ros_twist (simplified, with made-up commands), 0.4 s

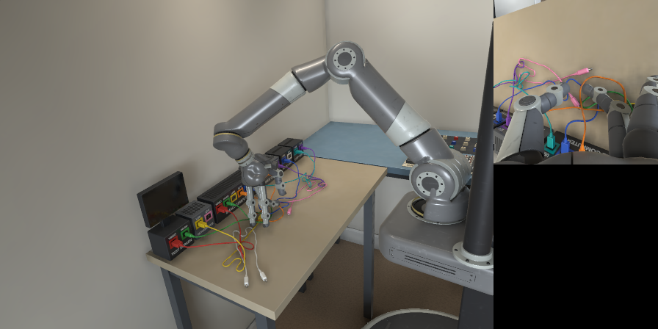R 522 103 63, -29 -40 -87, -6 91 -40, 21, tips 0 -23 176, 30 122 159, 0 21 178, -30 124 158. Base. Camera -143 940 653, 63 -67 -40, -76 -64 -13

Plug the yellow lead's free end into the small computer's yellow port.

twist: {linear: {x: -0.032, y: -0.001, z: -0.002}, angular: {x: 0.00, y: 0.00, z: 0.00}}
gripper: {position: 0.021}
thumb: {thumb_x: 0.000, thumb_y: 0.000, thumb_z: 0.000}
index: {index_x: 0.000, index_y: 0.000, index_z: 0.000}
middle: {middle_x: 0.000, middle_y: 0.000, middle_z: 0.000}
ring: {ring_x: 0.000, ring_y: 0.003, ring_z: -0.006}
cmd_vel: {linear: {x: 0.000, y: 0.000}, angular: {z: 0.000}}
